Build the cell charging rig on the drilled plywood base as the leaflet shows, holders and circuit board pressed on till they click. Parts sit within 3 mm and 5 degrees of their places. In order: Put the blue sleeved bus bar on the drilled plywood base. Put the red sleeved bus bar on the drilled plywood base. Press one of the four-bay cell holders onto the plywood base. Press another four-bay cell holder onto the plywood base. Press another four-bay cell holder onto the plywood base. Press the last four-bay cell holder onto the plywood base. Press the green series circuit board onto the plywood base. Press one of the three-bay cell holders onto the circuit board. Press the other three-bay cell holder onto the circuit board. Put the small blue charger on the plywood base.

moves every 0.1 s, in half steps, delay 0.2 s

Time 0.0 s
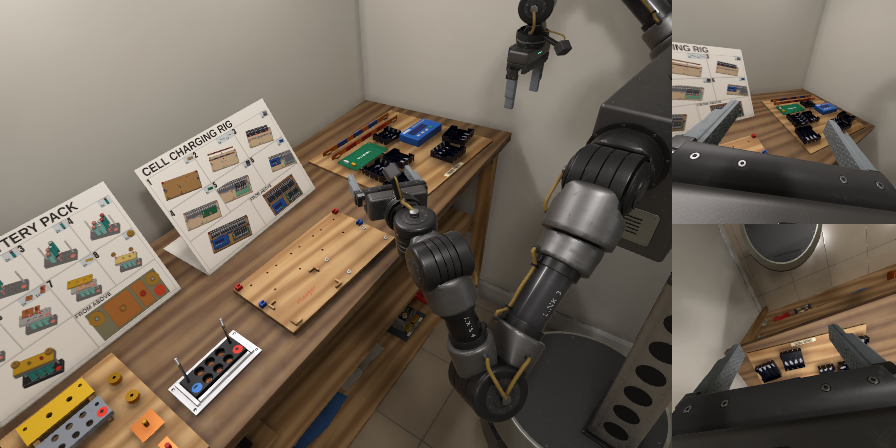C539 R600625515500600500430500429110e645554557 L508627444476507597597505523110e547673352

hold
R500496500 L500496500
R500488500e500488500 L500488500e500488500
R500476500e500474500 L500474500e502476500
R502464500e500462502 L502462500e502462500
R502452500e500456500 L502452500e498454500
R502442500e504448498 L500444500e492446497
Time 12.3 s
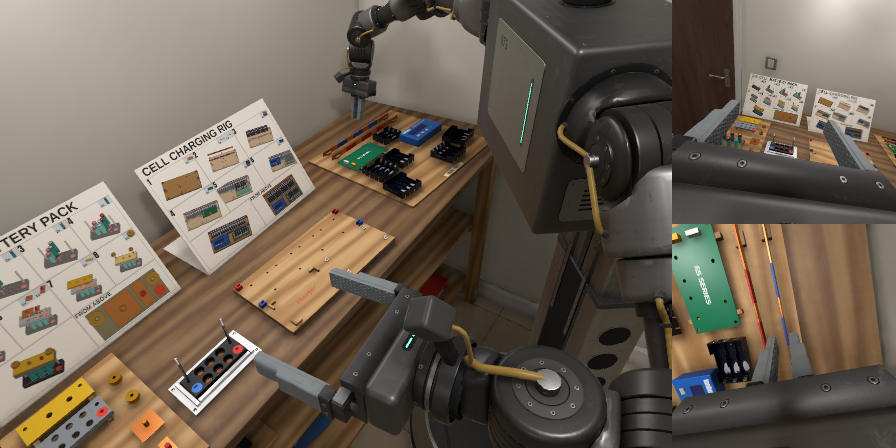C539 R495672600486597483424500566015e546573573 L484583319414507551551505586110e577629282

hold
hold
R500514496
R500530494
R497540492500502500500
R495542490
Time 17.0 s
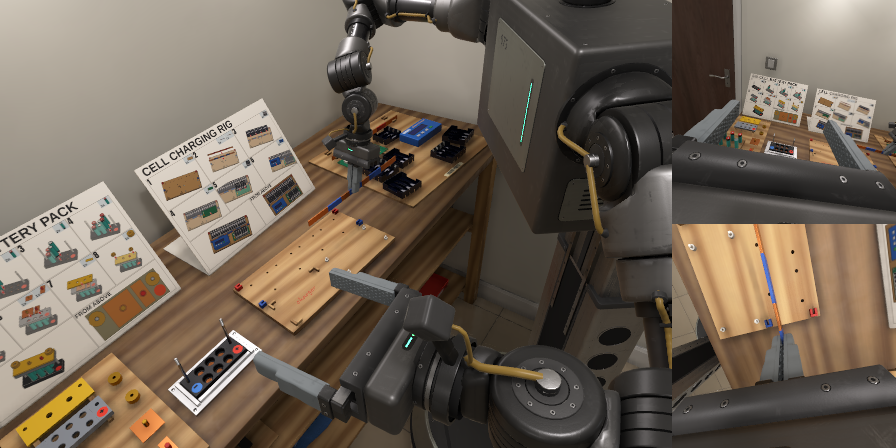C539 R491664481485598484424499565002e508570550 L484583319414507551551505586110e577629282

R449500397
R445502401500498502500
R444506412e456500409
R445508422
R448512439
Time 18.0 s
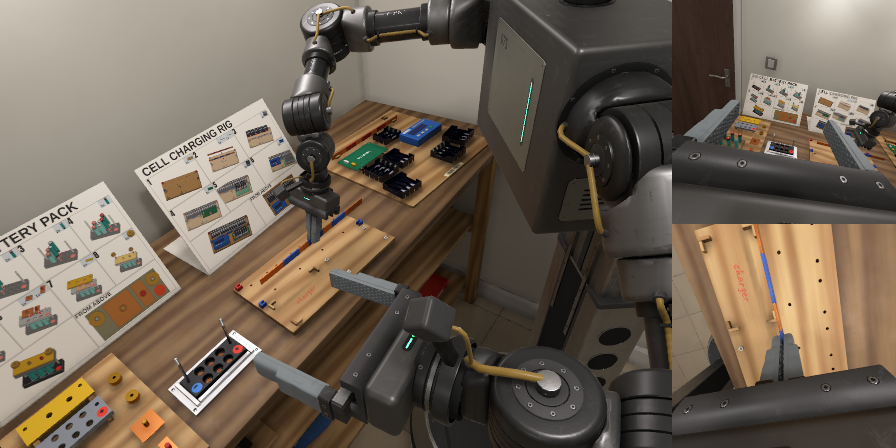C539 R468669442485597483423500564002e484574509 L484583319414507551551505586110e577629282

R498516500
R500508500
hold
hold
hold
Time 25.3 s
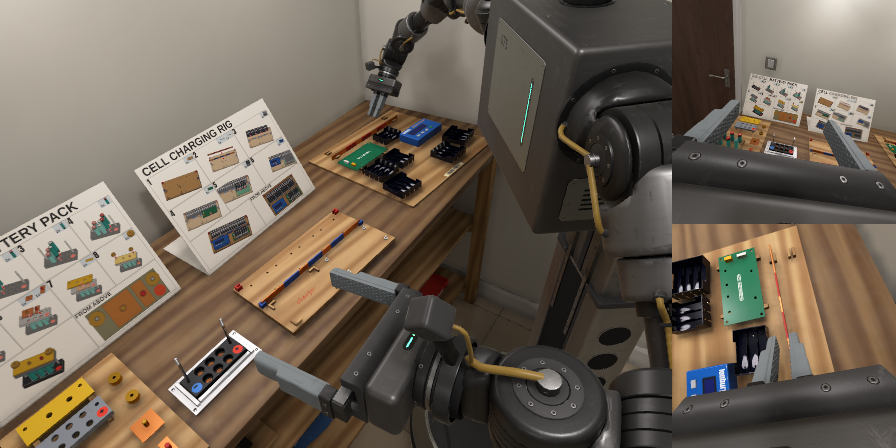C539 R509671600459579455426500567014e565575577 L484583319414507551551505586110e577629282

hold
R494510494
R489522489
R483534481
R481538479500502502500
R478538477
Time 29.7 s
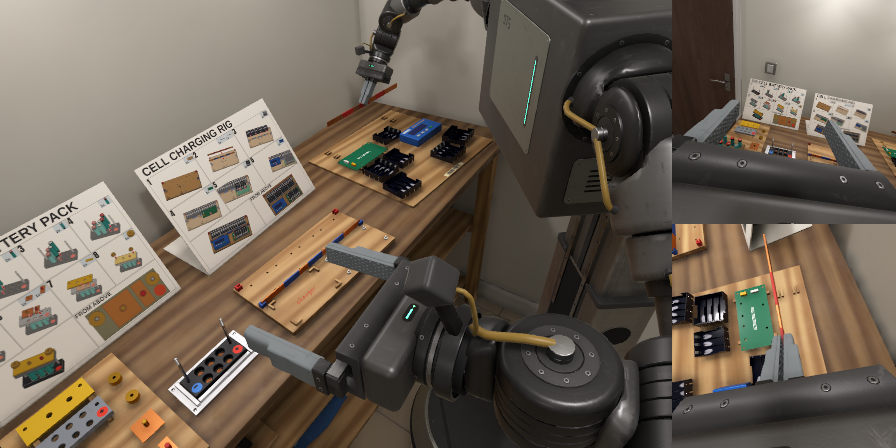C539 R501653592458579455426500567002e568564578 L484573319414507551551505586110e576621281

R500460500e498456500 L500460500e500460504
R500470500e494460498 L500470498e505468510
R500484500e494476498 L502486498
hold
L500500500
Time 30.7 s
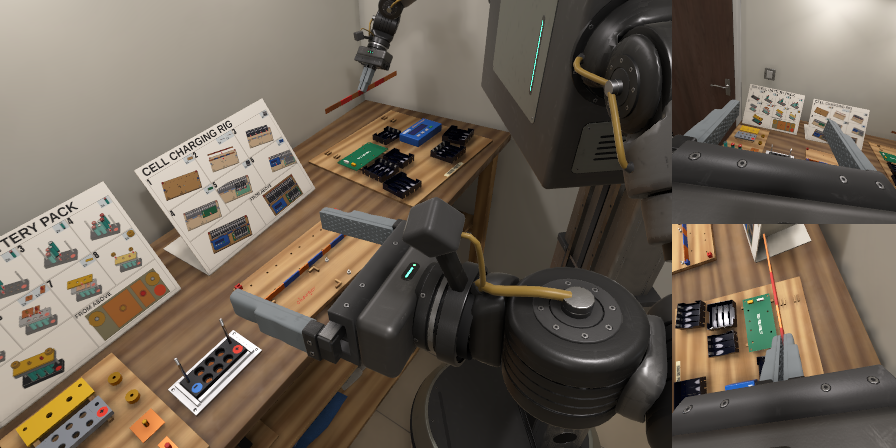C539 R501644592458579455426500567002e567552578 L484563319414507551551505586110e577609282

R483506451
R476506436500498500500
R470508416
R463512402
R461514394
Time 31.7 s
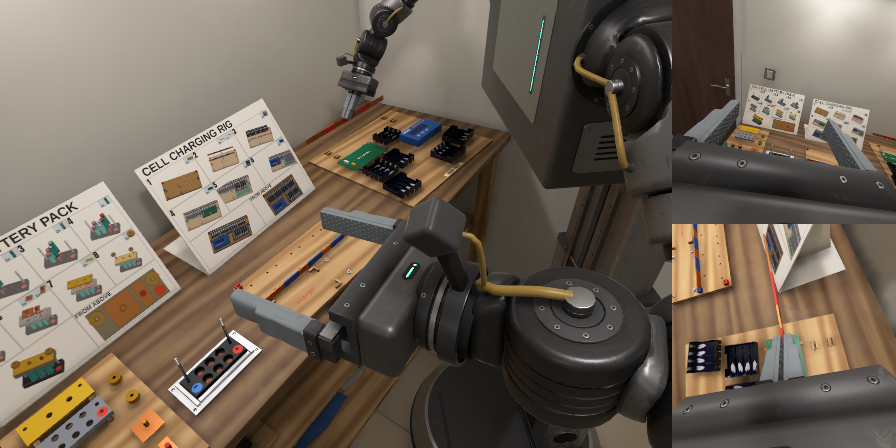C539 R486650551459579454425500566002e564553577 L484563319414507551551505586110e577609282

R456512389
R460518388
R460516388
R460516388500498500500
R460516388
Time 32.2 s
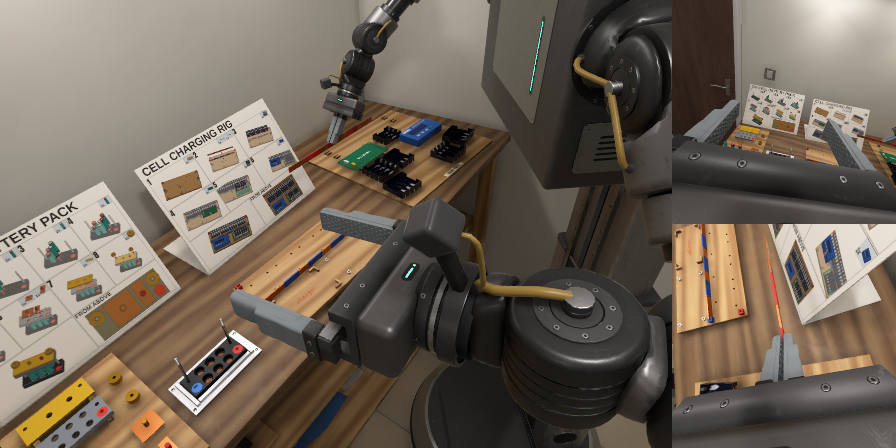C539 R476654525459579454425500566002e551556574 L484563319414507551551505586110e577609282

R461518390e419526461
R458518389e415526454
R458518389498498500500e412526446
R461520390e418530441
R461520390500498500500
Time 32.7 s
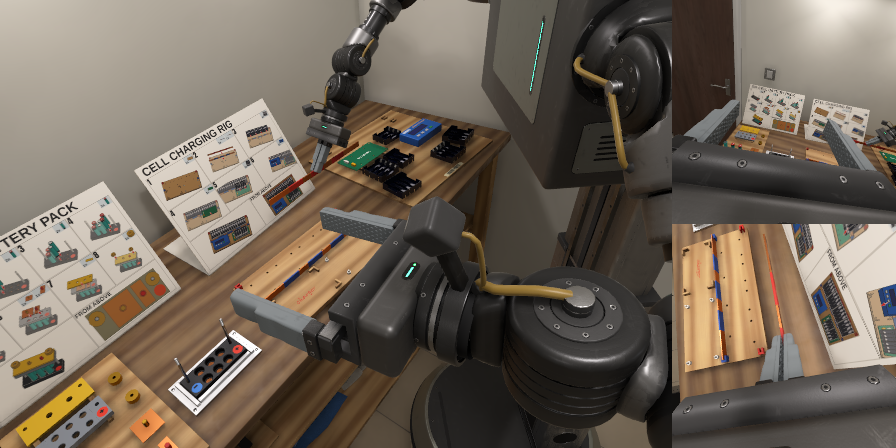C539 R466658497460579453424500565002e531563565 L484563319414507551551505586110e577609282

R461522390
R461524392
R465528402
R470528412
R475528430
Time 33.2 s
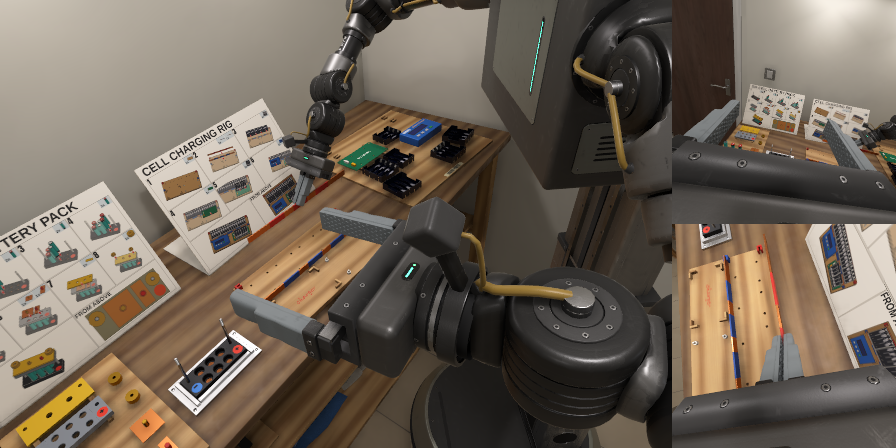C539 R456665470461579452423500564002e511571549 L484563319414507551551505586110e577609282

R480528447500498500500
R486528465
R490528475
R497526486
R500522496
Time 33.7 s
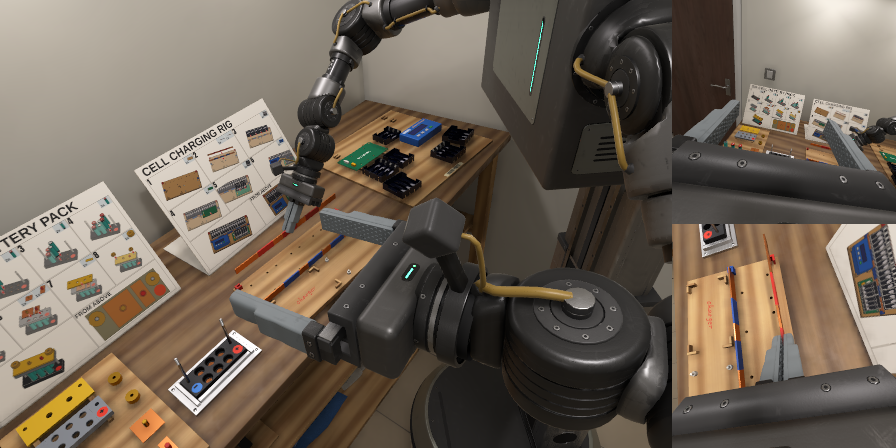C539 R451672455461579452423500563002e502579534 L484563319414507551551505586110e577609282

R502514500
hold
hold
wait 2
R498504506502502500500
R497508510504502498500
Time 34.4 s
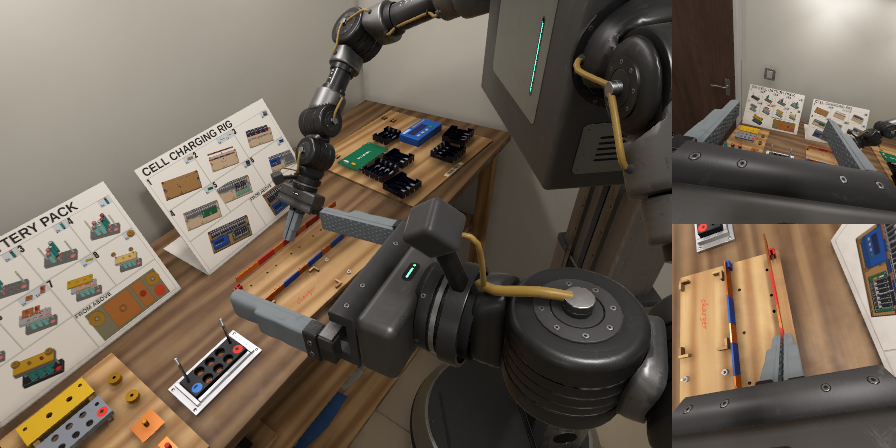C539 R450676454461579452423500563002e502583531 L484563319414507551551505586110e577609282

R499512508504502498500
R500510502504500498500
R504508498502498498500
R504504496500496500500
R502504498
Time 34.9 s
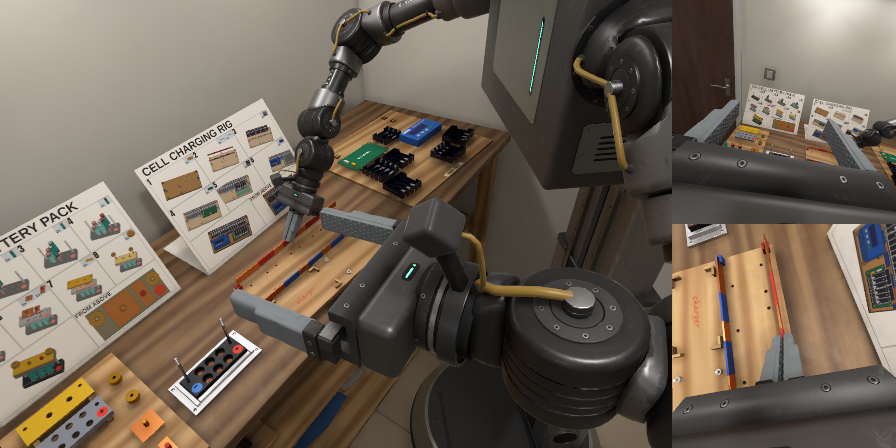C539 R450679455462580455423500564002e501583530 L484563319414507551551505586110e577609282

R496504498
R494506496
R494506496500502500500
R498504498
R500502500498502502500
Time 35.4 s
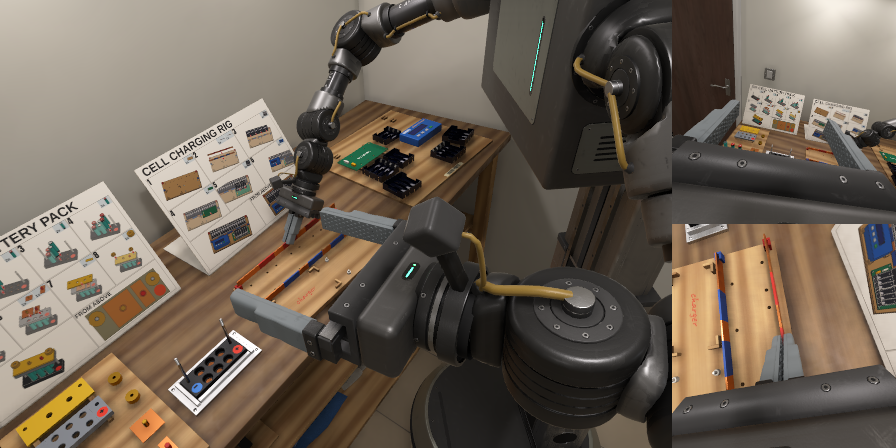C539 R449680454463580454422500563002e501584528 L484563319414507551551505586110e577609282

R502504498498502502500
R502504498498504502500
R502504498
R500506502498500502500
R500506502
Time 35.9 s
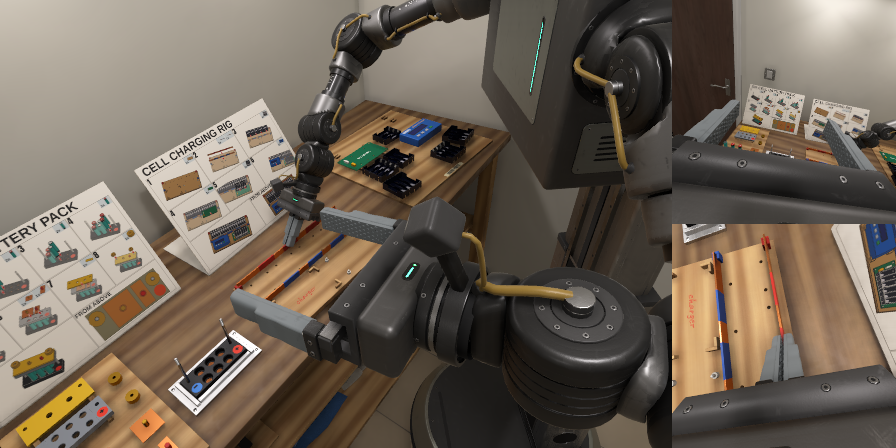C539 R450681454461580454423500564002e501585528 L484563319414507551551505586110e577609282

R500506504498500502500
hold
hold
R500500502500500500500
hold
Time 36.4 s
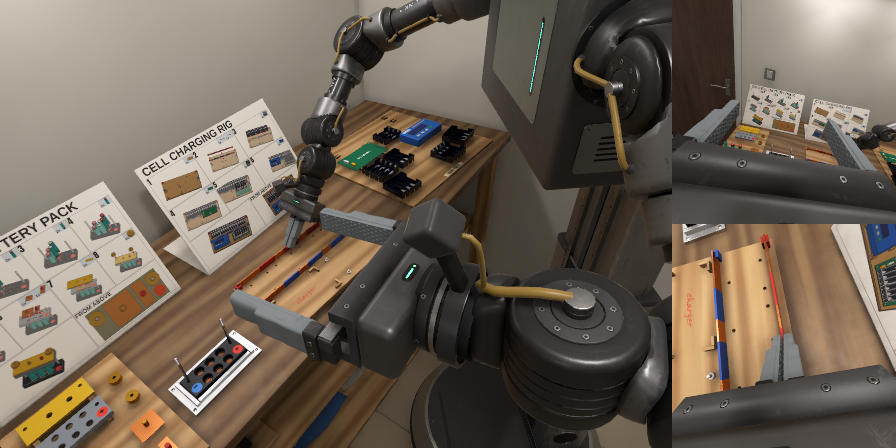C539 R450683454460579453423500564002e502587529 L484563319414507551551505586110e577609282

hold
R498500500500500500512
hold
hold
hold
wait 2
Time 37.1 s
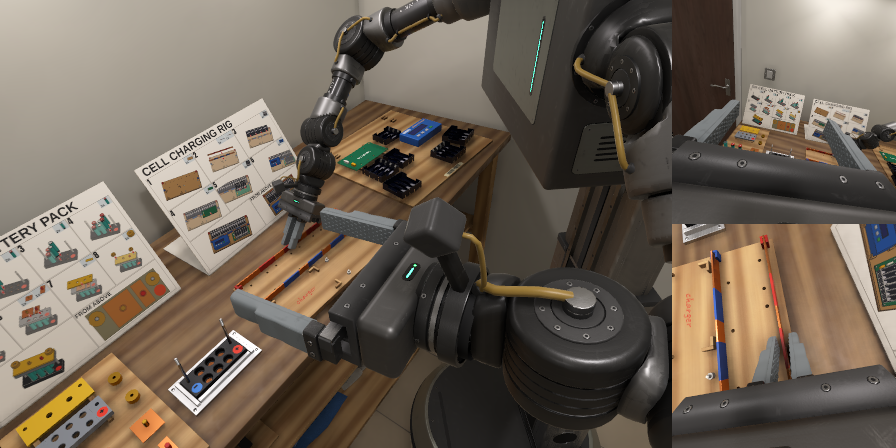C539 R449683454460579453423500564014e502587528 L484563319414507551551505586110e577609282

R502490500e496488502
R502474500
R501460508500502500500
R501452522502508500500
R507452544502516498500
R517458569502526498500
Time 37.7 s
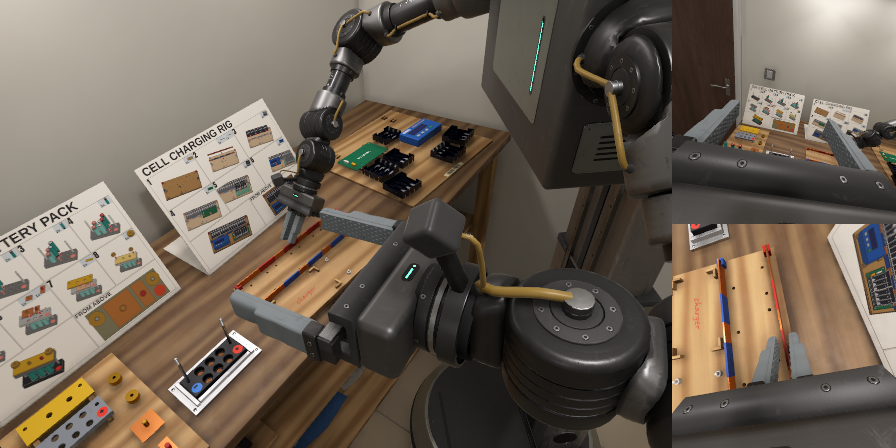C539 R450677455460579453424500565014e502583530 L484563319414507551551505586110e577609282

R528470588502532496500
R537478598502534496500
R545484601504534496500e553476567
R553488599504534496500e556478562
R557488594502536496500e560480560
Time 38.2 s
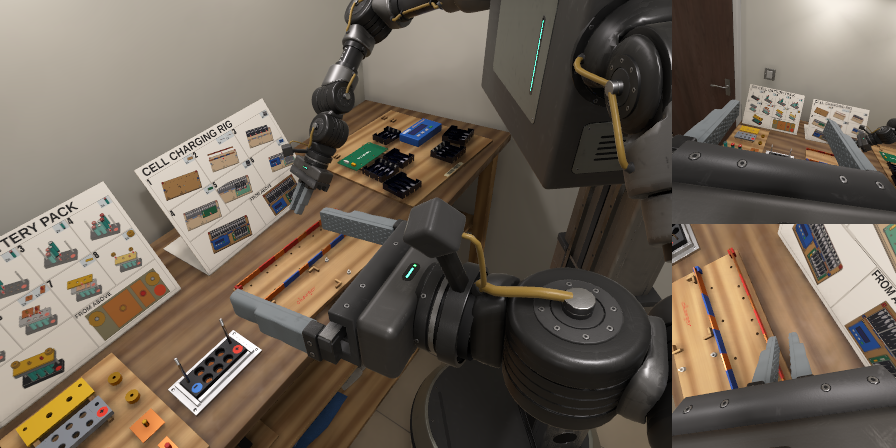C539 R456669475452581465442500581014e510576545 L484563319414507551551505586110e577609282

R562492592502536496500e566484558
R568494590502534496500e568484554
R574496589502534496500
R578496585502534496500
R580496581502534496500
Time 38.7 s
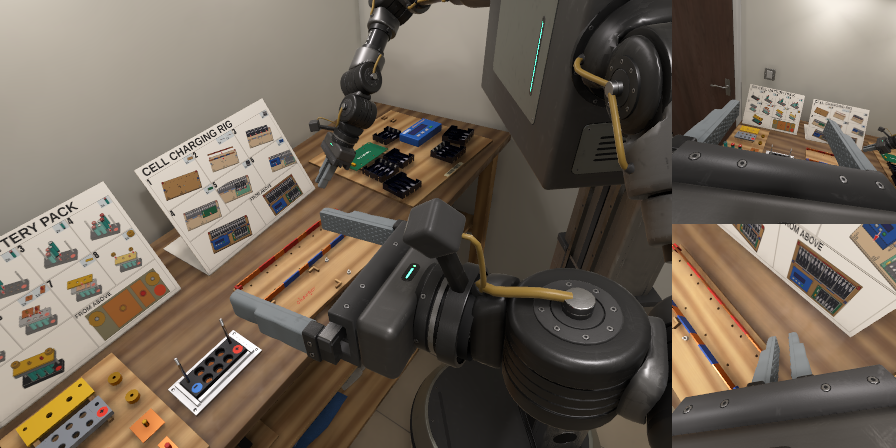C539 R471666498447583483469500595014e525572560 L484563319414507551551505586110e577609282

R583496577502534496500
R587498574502534496500
R591498572500534496500
R593498570500532496500
R597500568500532494500
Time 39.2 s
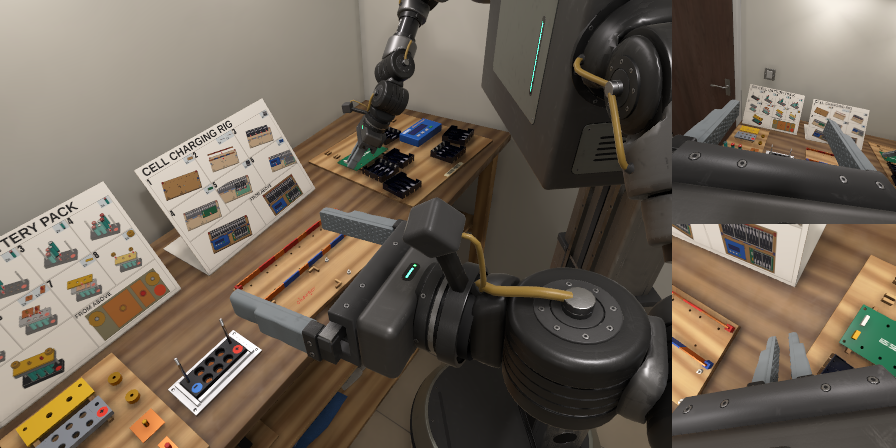C539 R492665518447585500498500600014e545568571 L484563319414507551551505586110e577609282

R601500565500532494500
R600500559500532496500
R604500557500532496500
R606500553500532496500
R610500551498530496500
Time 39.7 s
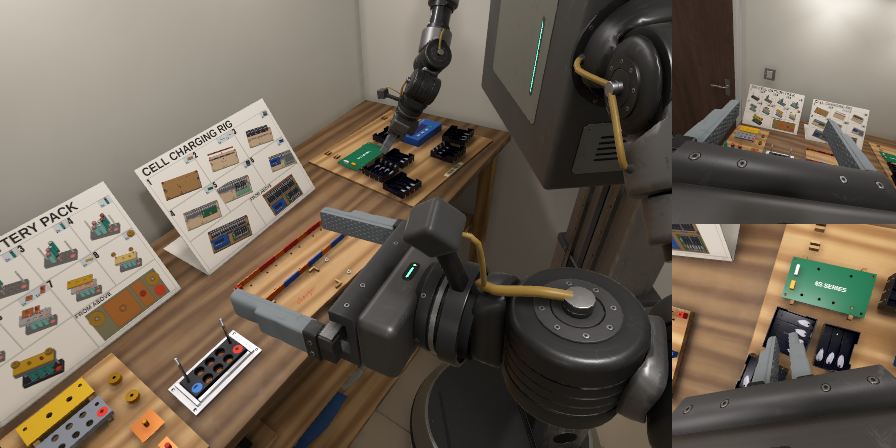C539 R520665536454587514529500596014e566560577 L484563319414507551551505586110e577609282

R609502547498530498500
R611504543500530498500
R607506537500528498500
R598506531500526498500
R584506524500520498500e516520497
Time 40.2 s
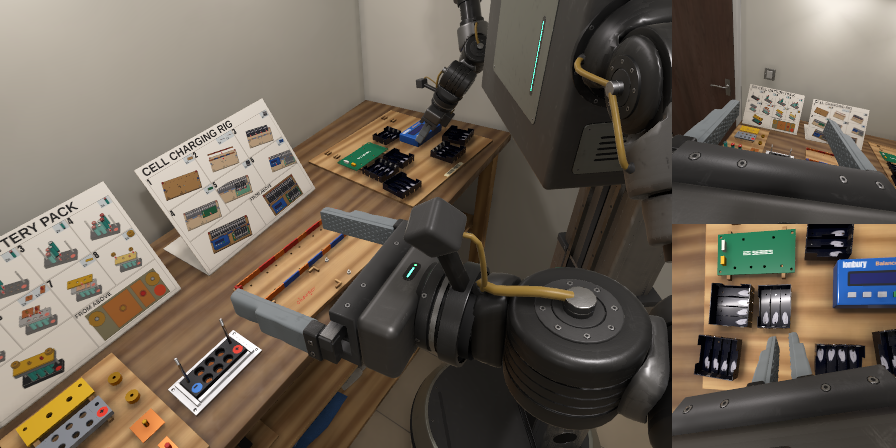C539 R545665546460589523551500586014e572558577 L484563319414507551551505586110e577609282

R571508519500516498500
R559508514500514498500
R547508509500512500500
R534512506500508498500
R524514504500506498500
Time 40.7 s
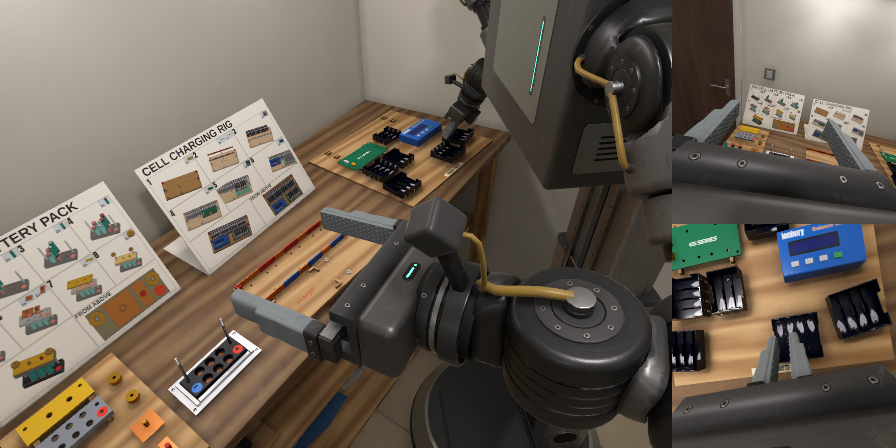C539 R565667552466590529564500577014e576564577 L484563319414507551551505586110e577609282

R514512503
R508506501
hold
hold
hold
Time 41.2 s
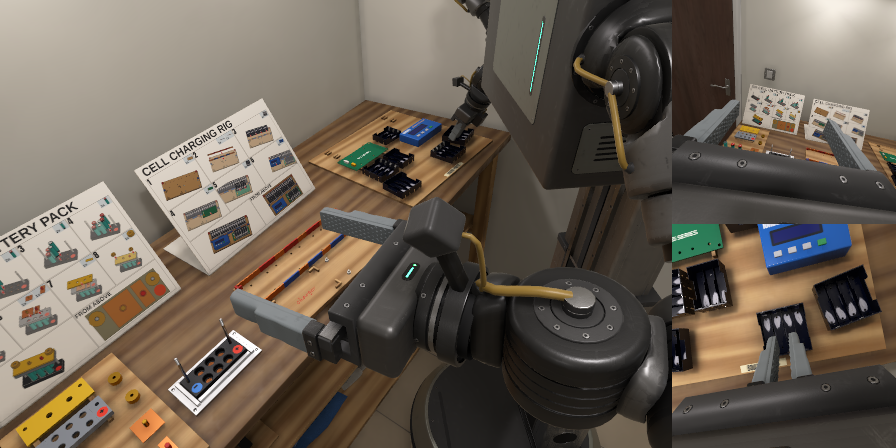C539 R568669553468590529566499575014e576566576 L484563319414507551551505586110e577609282

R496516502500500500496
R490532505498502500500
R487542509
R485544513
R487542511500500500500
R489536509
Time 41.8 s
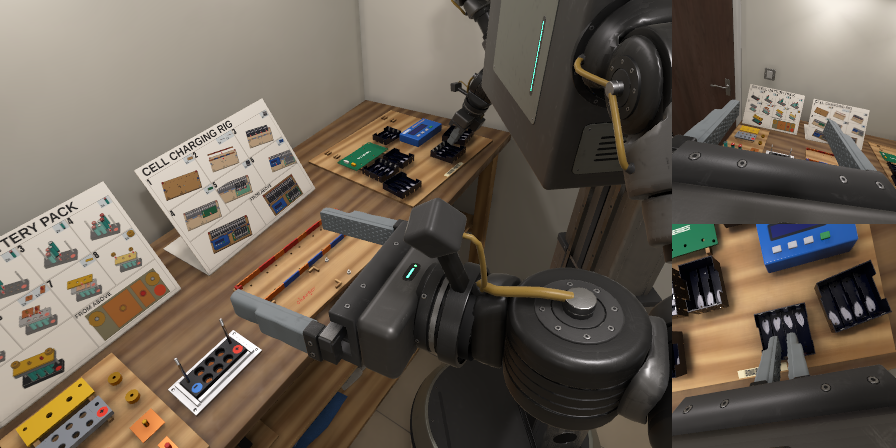C539 R566676554468590529567500574010e575569576 L484563319414507551551505586110e577609282

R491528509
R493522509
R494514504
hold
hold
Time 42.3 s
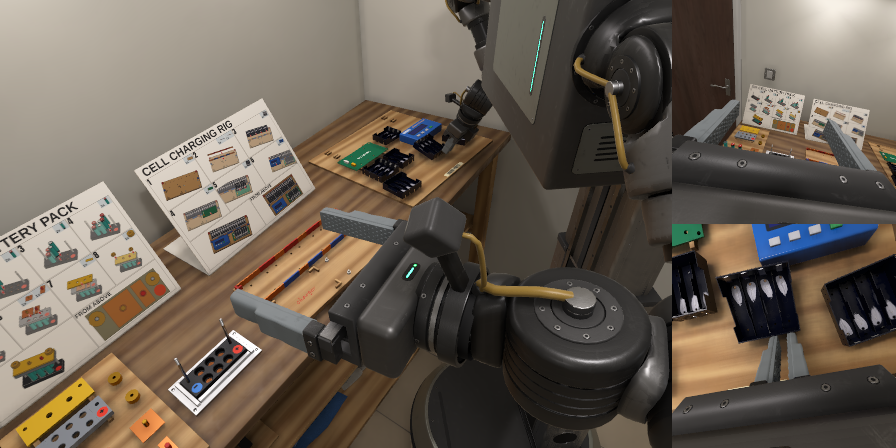C539 R564683556467590529567500574010e573572575 L484563319414507551551505586110e577609282

hold
R500486500
R500470500
R500456500500498500500
R496452500500496500500
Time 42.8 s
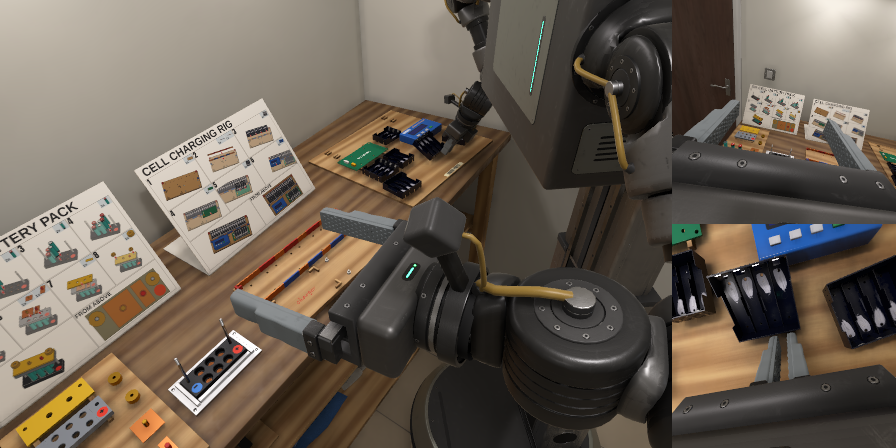C539 R564683556467590529567500574010e573571575 L484563319414507551551505586110e577609282

R486456503500488500500
R476464506500480500500
R471472510500476502500
R469478510500476500500
R471484510500478500500
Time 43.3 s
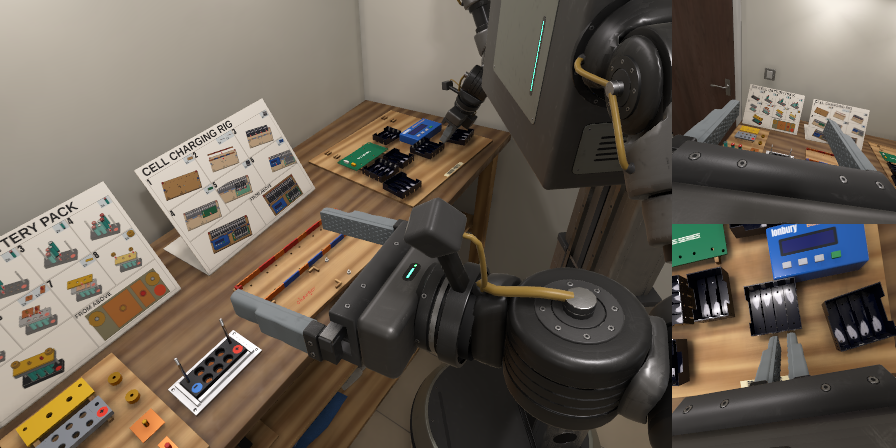C539 R560672557465590526559500580010e575558577 L484563319414507551551505586110e577609282

R472490506500480500500
R478498505500486500500
R484504505500490500500
R492506505
hold
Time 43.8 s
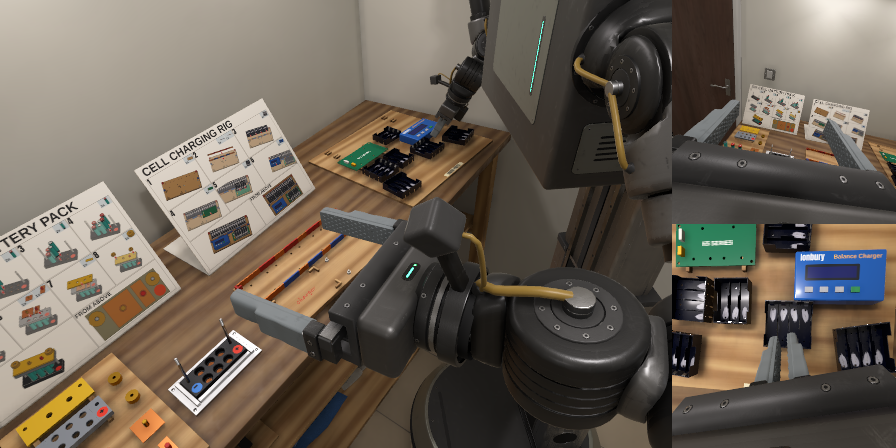C539 R554669559461590520546500589010e576552578 L484563319414507551551505586110e577609282

hold
hold
R498506502500508500500
R496512504500518500500
R492518507500526500500
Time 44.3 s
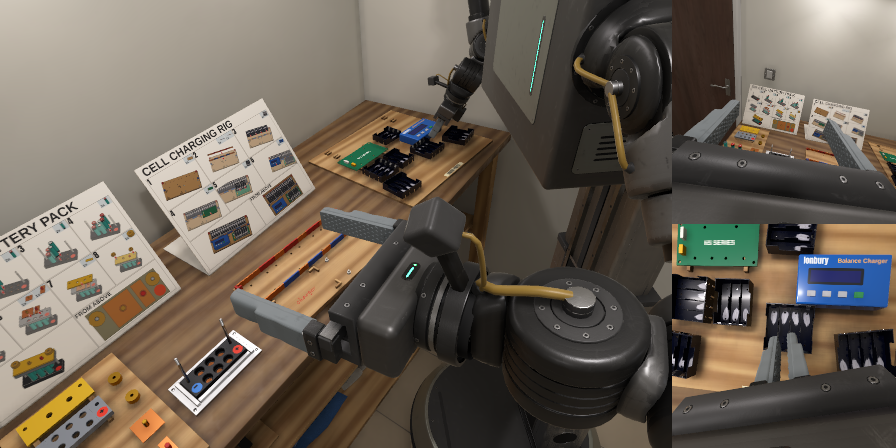C539 R553670559461590520545500590010e576553578 L484563319414507551551505586110e577609282

R493520511500530500500
R493520511500526500500
R495520508500522500500
R493524509500516500500
R491528509
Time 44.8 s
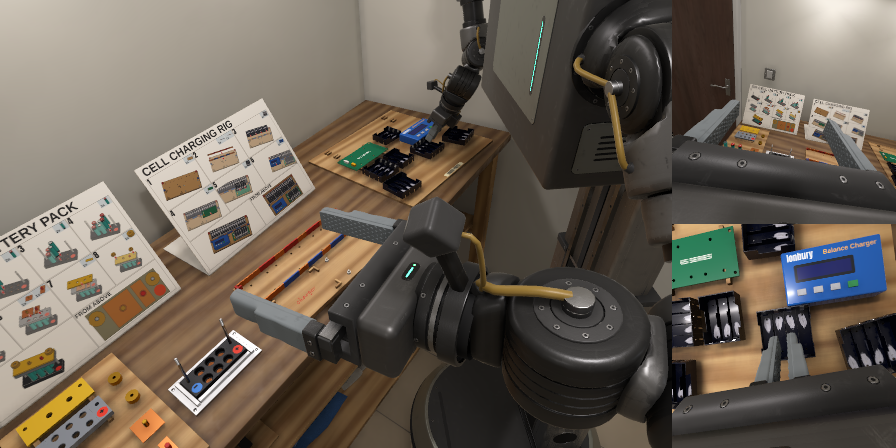C539 R552675561466590527563500578010e574557578 L484563319414507551551505586110e577609282

R489530511
R489530509
R491526509
R492518507500502500500
R496512502
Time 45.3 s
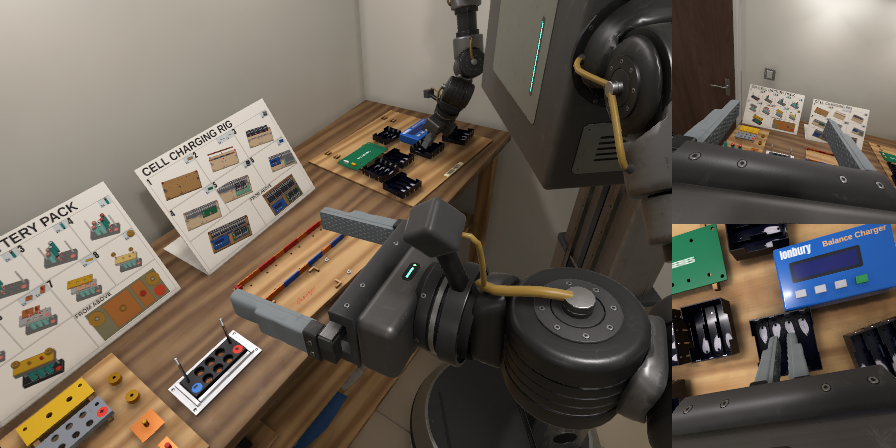C539 R549682564467590529567500574010e572563577 L484563319414507551551505586110e577609282

hold
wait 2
R500498500500500500490
hold
hold
R500500500
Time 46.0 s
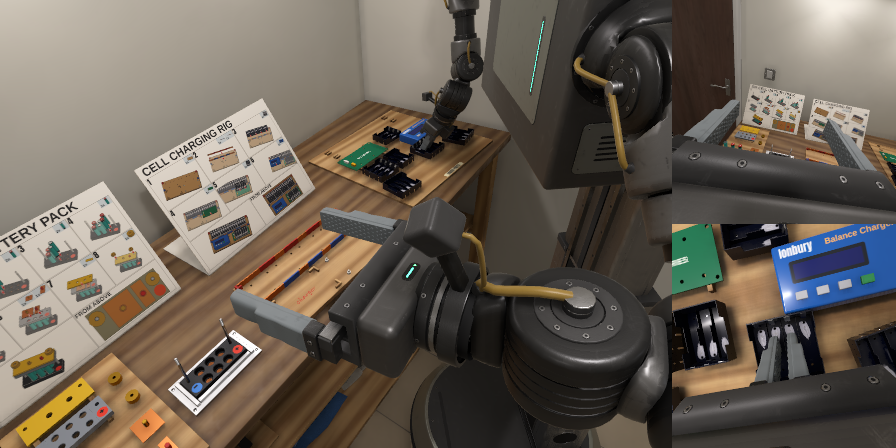C539 R548684564467590529567500574004e571564576 L484563319414507551551505586110e577609282

R500492500
R500476500
R496458500
R490446499
R469444492
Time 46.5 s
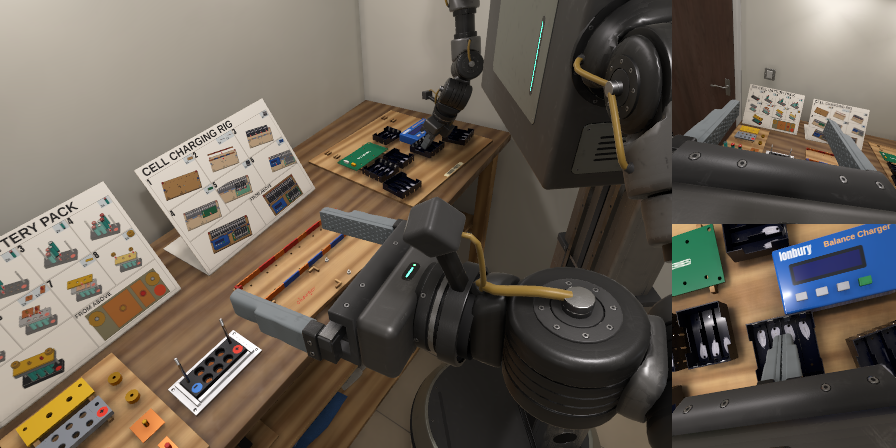C539 R548682564467590529567500574000e572562577 L484563319414507551551505586110e577609282

R437450482500498500500
R408462470
R397474461
R395482453
R398486447
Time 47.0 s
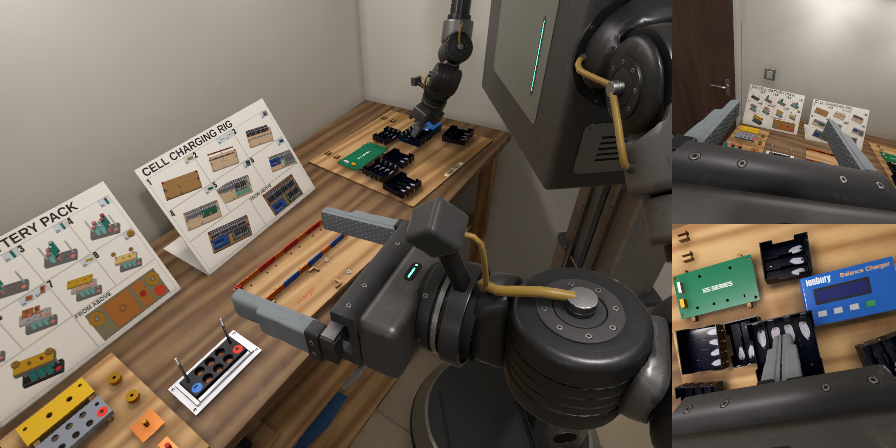C539 R537670561467590529567500575000e573553578 L485563319414507551551505586110e577609282

R402488439500498498500
R405490436
R407492430
R409496426
R415496422e380560446
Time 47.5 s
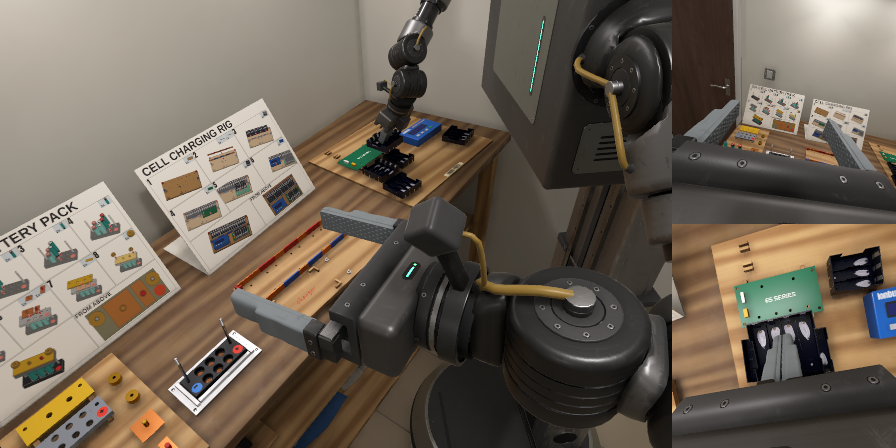C539 R512666547467590528566501575000e560564575 L484563319414507551551505586110e577609282

R418496417502498500500e377552436
R424498413e375538426
R430502409e370520419
R431500402500500498500e365498407
R435500402e371482398
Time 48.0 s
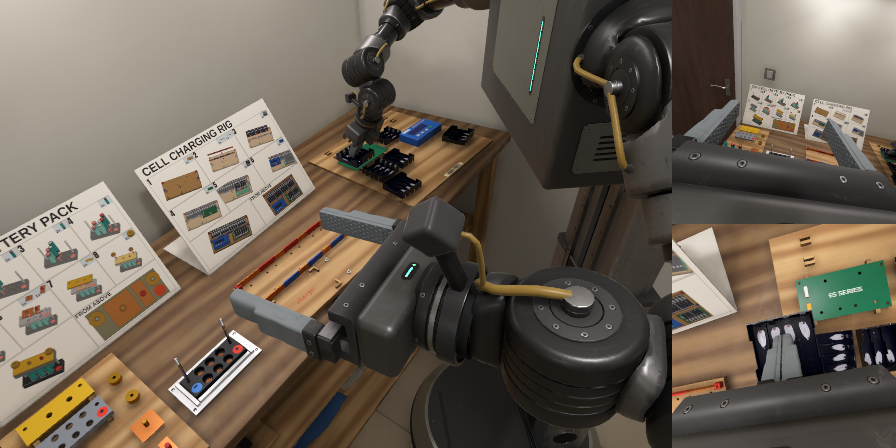C539 R489665525466590528565501576000e526578558 L484563319414507551551505586110e577609282

R439500400e380474390
R445502397502498500500e390468383
R453502395e403468376
R457504393e413462370
R462506388e425460363
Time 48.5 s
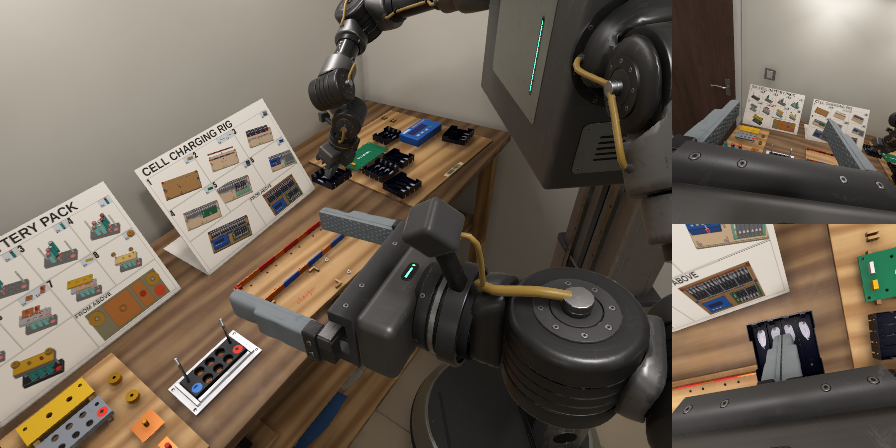C539 R474665502467590528565500576000e501574536 L484563319414507551551505586110e577609282

R468508390e445476369
R477510391500498500500e464494380
R485514403
R493516420
R498520436
